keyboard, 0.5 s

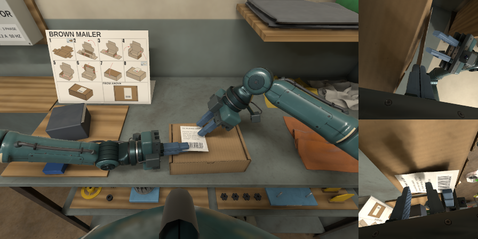R 70 401 354, -57 82 0, 4 2 -100, 28. L 15 417 293, 97 11 20, 8 -99 15, 0. Base. Head 0 46. Camera 513, 0 72 70, 100 0 0

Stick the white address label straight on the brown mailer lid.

R> a23 f21 w1 k8 l1 L> f5 s2
